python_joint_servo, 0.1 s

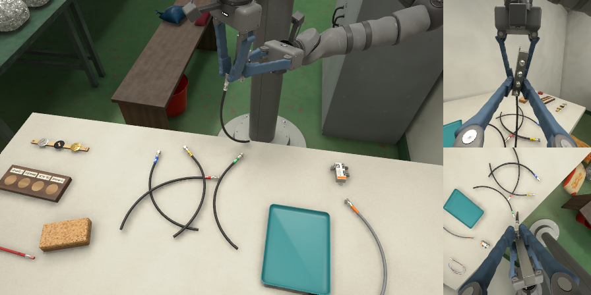R joints 93 9 -70 57 128 -139 -41, 662 -75 298, 7 -7 -100, -65 -76 0, 10. L joints 66 34 -91 107 -42 -49 -56, 629 -49 289, 74 -62 24, -61 -78 -13, 16. Camera 1228 13 753, -61 -13 -78, -16 99 -4
right.servo_j([1.622, 0.157, -1.227, 0.997, 2.241, -2.425, -0.720])
right.gripper.move(0.010)
left.servo_j([1.155, 0.585, -1.594, 1.876, -0.734, -0.847, -0.980])
left.gripper.move(0.016)

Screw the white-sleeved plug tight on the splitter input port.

right.servo_j([1.616, 0.158, -1.221, 0.998, 2.228, -2.418, -0.727])
right.gripper.move(0.007)
left.servo_j([1.307, 0.555, -1.796, 1.873, -0.696, -1.000, -1.515])
left.gripper.move(0.000)
